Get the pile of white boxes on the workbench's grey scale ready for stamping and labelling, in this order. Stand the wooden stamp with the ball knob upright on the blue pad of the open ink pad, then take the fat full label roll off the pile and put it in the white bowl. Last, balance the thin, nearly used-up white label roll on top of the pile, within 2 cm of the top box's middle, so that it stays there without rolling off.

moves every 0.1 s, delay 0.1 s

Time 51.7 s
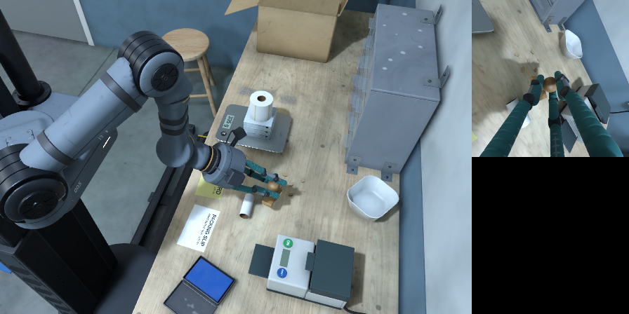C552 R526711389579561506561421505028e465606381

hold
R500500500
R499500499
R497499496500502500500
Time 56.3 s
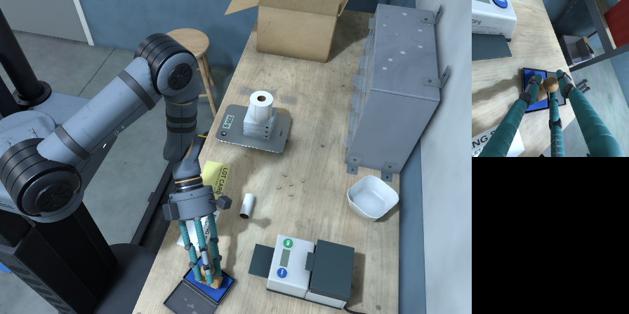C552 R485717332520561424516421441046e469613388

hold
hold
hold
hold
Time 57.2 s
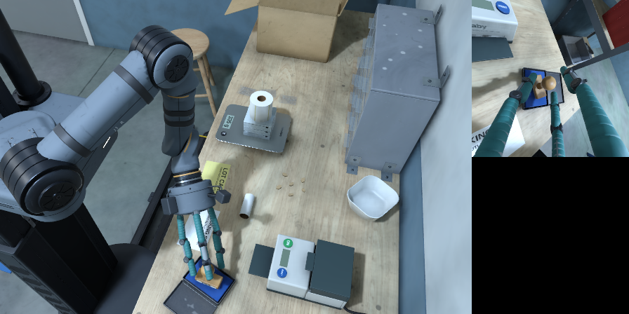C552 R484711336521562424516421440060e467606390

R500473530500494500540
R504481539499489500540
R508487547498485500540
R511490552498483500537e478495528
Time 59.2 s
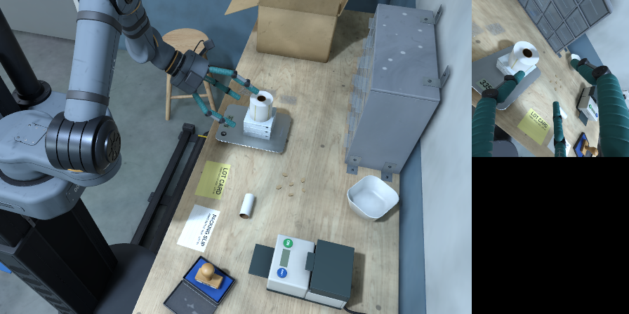C552 R506686446582558495558418497110e441592420

R506494537501487500500
R505496524501491499500
R503498511
R501499503501498500500
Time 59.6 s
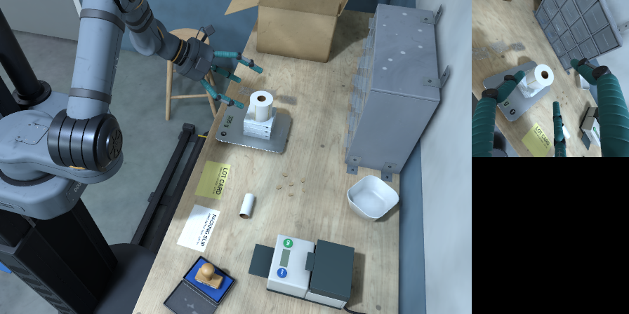C552 R508684457582557506557418505110e443592421

hold
hold
R506505500
R512510501
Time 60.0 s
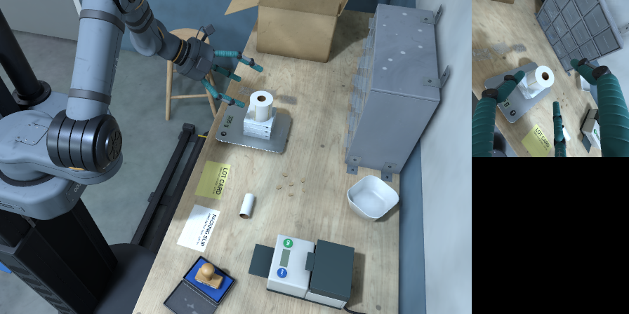C552 R509685457582557507557418505110e443593420

R521516502
R525519502
R523518501
R519515501500500500460
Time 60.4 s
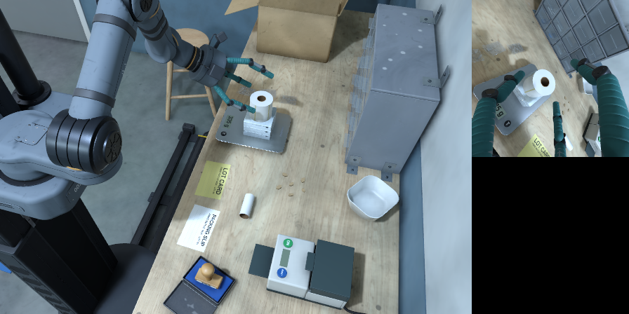C552 R519693458582557507557418505110e450600423

R514511501500500500460
R511509502500499500460
R506505501500499500460
R502501500500500500460
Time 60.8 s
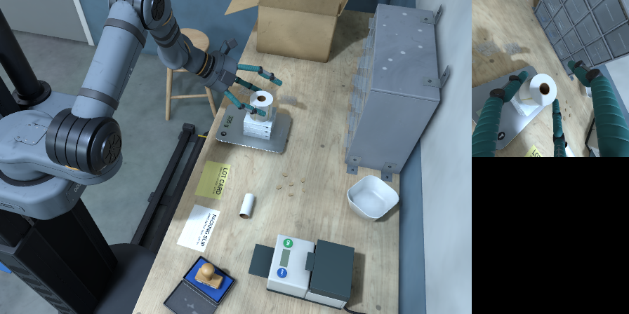C552 R524697458582557506557418505089e453603424

R500499500501500500460
R500500500501500500460
R500500500500500500460
R500500500500500500460
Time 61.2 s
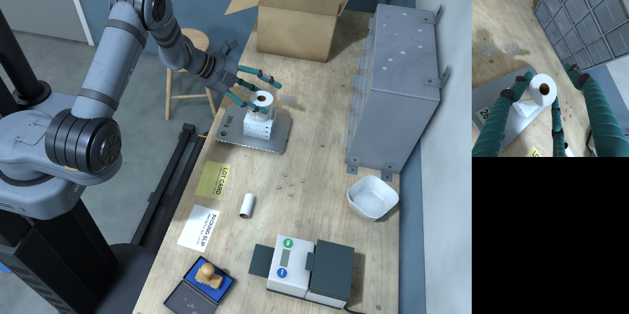C552 R524696458582557507557418505079e453603424

hold
hold
hold
R501492499
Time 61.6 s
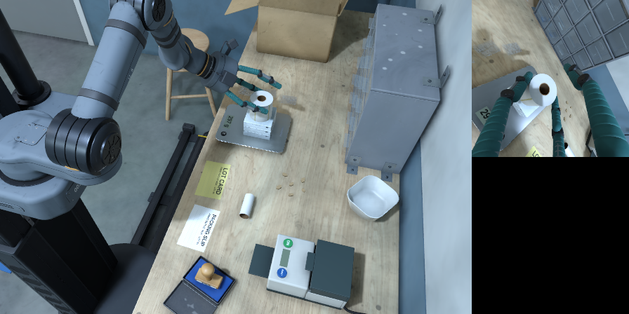C552 R524696458582557507557418505078e453603424

R501484498
R503481497
R504484496
R503491497
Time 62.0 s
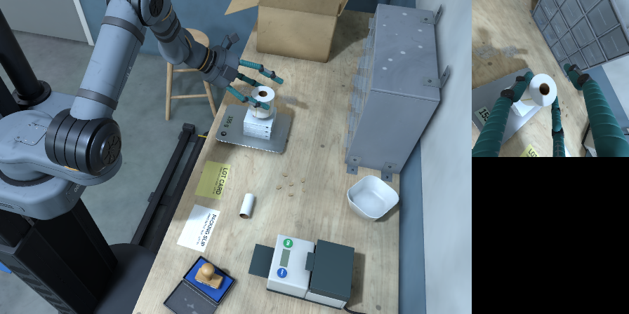C552 R525690457581558507557418505078e453598421

hold
hold
hold
hold
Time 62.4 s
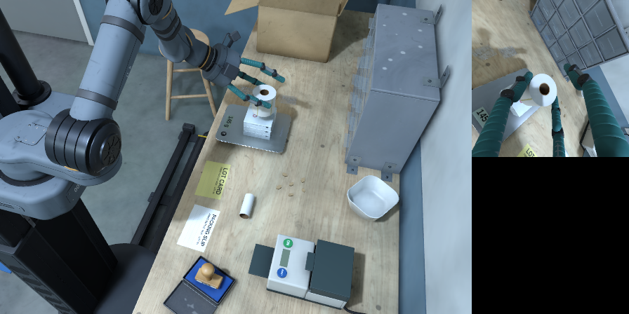C552 R525689457582557507557418505078e454598420

R500499500
hold
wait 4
R506500495500501500500
R513502487500502500500
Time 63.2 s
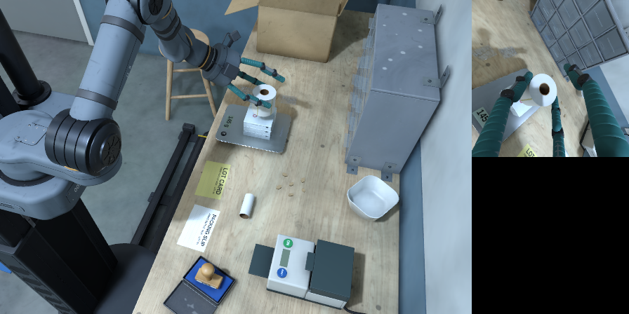C552 R526689456582557506557418504078e454598420

R524504477500503500500
R532504470500504500500
R537504465500505500500
R538505463500505500500
